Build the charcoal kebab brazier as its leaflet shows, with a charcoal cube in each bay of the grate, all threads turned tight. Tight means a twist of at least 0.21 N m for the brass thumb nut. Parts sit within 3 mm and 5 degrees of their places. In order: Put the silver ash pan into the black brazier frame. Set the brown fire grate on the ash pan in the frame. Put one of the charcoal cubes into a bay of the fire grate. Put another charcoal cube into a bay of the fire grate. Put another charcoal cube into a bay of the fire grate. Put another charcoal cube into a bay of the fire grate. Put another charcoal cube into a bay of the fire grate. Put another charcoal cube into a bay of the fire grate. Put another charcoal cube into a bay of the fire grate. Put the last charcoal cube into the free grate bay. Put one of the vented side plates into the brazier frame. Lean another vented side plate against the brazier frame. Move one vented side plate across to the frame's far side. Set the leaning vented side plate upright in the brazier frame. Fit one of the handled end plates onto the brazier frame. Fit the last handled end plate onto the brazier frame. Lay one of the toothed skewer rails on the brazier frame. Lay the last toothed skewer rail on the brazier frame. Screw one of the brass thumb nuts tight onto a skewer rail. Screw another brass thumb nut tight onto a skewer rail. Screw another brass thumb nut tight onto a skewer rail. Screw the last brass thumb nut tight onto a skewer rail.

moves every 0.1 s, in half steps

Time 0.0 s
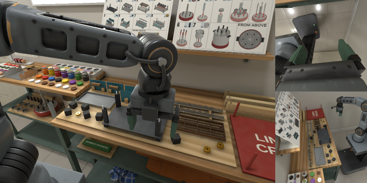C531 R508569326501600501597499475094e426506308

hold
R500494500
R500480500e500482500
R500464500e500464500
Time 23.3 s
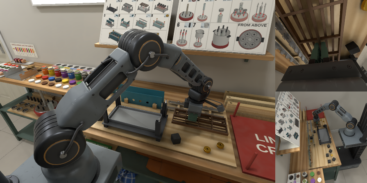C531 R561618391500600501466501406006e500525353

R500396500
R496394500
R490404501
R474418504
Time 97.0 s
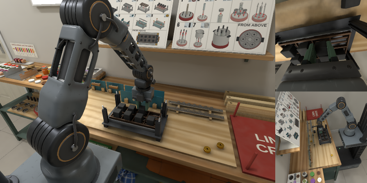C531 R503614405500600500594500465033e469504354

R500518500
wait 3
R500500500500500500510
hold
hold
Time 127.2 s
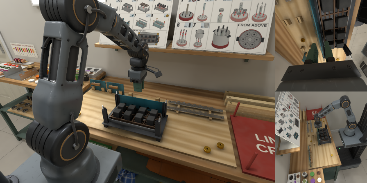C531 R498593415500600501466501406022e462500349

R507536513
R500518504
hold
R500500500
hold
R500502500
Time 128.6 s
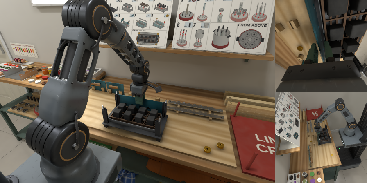C531 R499611416500600501466501406022e468506359

hold
hold
R500498500500500500478
hold
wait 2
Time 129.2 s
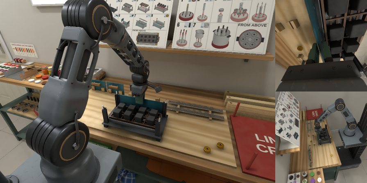C531 R499611416500600501466501406012e468506359

hold
hold
R500492500
R500476500
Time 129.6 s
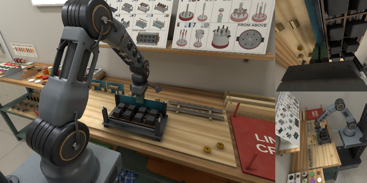C531 R499611416500600501466501406003e468506359

R500460500
R500450500
R500444500
R500442500
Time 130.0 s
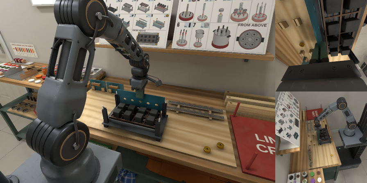C531 R499603416500600501466501406003e465503354

R500440500
R500434500
R500424500
R500416498
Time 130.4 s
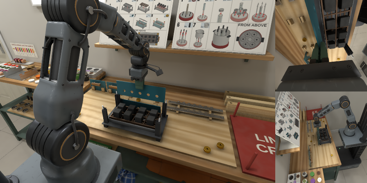C531 R499588416500600501466501406003e462500349

R495426482
R485448459
R475470432
R467486410
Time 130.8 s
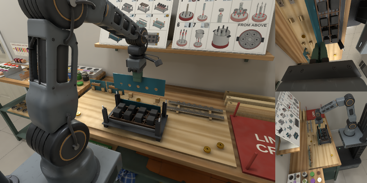C531 R497577410500600501466501406003e457496338

R462496399
R462500397
R467514412
R477532440
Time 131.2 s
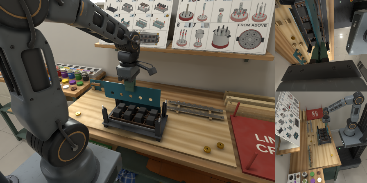C531 R489577387500600502466502406003e446493321

R490546469
R495548488
R498536496
R500514500
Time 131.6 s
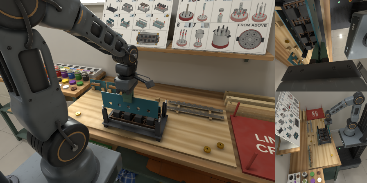C531 R487587383500600501466501406003e447493322

hold
hold
hold
R500508500
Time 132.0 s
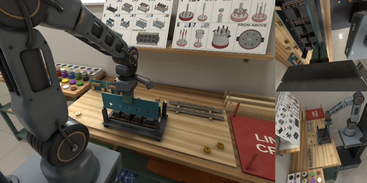C531 R487588383500600501466501406003e447493322

R500522498
R500534498
R502540500
R500554500
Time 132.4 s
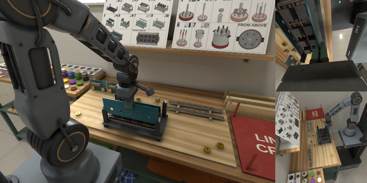C531 R487596383500600501466501406003e450494326

R500564500
R500562500
R500552498
R500536498
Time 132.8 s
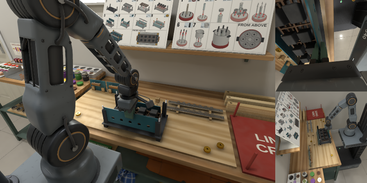C531 R487608383500600501466501406003e456495335

R498522498
R498510500
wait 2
R500502498500500500516
hold
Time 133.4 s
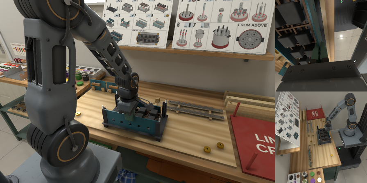C531 R487611383500600501466501406003e457496337

hold
hold
hold
hold
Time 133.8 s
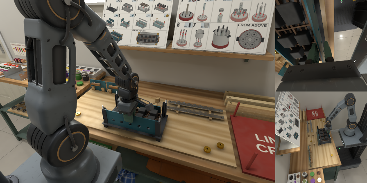C531 R487612383500600501466501406019e458496337

hold
hold
hold
R500498502
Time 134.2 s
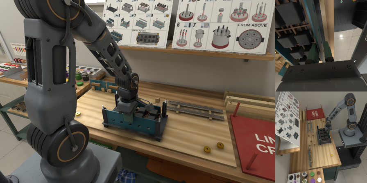C531 R487612383500600501466501406019e458496337

R500496502
R500482500
R500466500
R502448504
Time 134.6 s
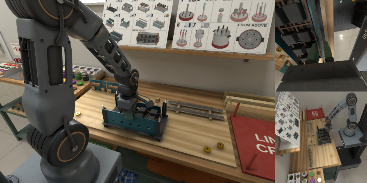C531 R487607383500600501466501406019e456495335

R503442514502500500500
R507454538508502497500
R513478561514502495500
R519502583519502492500
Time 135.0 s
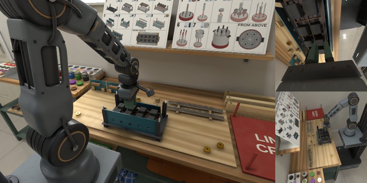C531 R489599392503600508465509407019e453494332

R522520595523502492500
R520526597525502492500
R519526591525502490500
R513520569519500492500
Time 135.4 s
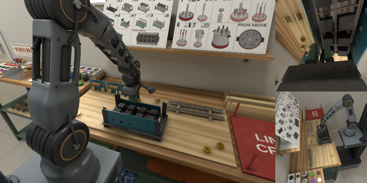C531 R493603410509597523465525410019e459497343

R510512545514500495500
R506506524
hold
hold
hold
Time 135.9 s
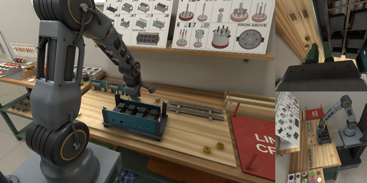C531 R494605416511595529466531411019e460499347

R500512504
R503526508
R505534510
R505536510
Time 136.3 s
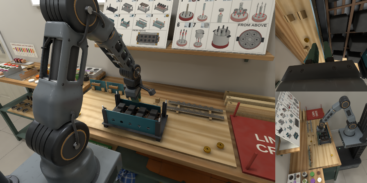C531 R494610417511595529466531411019e462501351

R505536512
R505536512
R505532510
R502524506
